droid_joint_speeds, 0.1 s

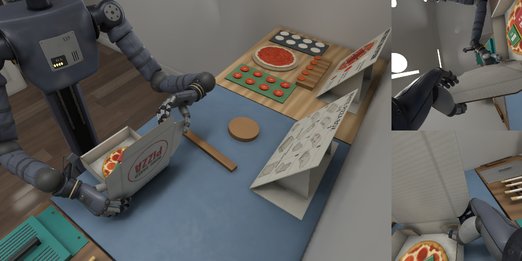R joints 16 17 -10 98 50 -55 36, 594 -114 48, 11 80 -59, 99 -14 -1, 33, tips 20 23 124, 21 70 125, 4 71 125, -13 67 122, -28 69 110. L joints 35 15 -3 88 98 -77 -119, 611 96 228, 70 -66 -29, 55 75 -37, 56, tips 15 -12 125, 21 -83 126, 4 -83 125, -12 -83 122, -28 -85 109. Torso joints 720. Base. Camera 1062 -278 821, -48 50 -72, 70 71 3

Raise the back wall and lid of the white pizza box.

[-0.24, -0.29, 0.01, 0.47, -1.41, -0.13, 1.30, 0.44, 0.000, 0.000, 0.000, 0.000, 0.000, 0.000, 0.000, 0.012, 0.000, 0.000, 0.000, 0.000, 0.007, 0.020, -0.003, -0.01, 0.00, 0.00, 0.08, -0.06, 0.08, 0.16, 0.44, 0.000, 0.065, 0.000, 0.000, -0.017, -0.010, 0.000, 0.000, 0.000, 0.000, -0.037, -0.010, 0.010, -0.037, 0.000, -0.012, 0.000, 0.000, 0.00]
